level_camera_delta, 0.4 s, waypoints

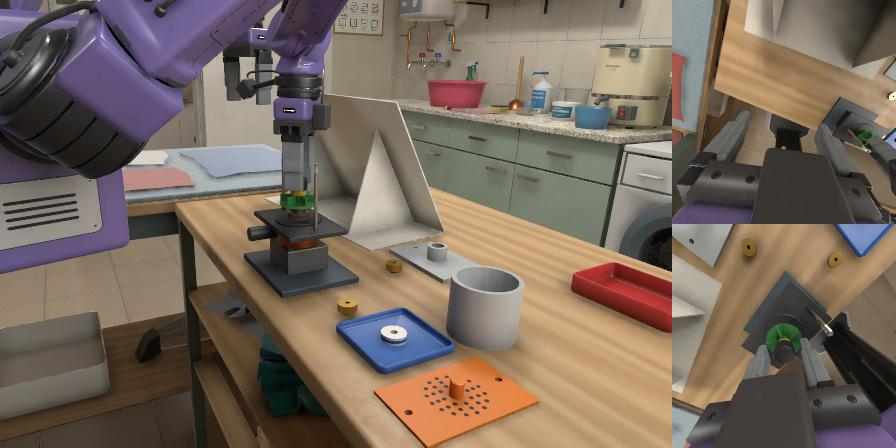R -54 174 756, 0 100 0, -20 0 -98, 44. L -170 69 1006, 0 100 0, 68 0 -74, 94. Base. Camera 328, 1 31 95, 100 -2 0

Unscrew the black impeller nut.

R500500500500473500456 L500500500 B500500500
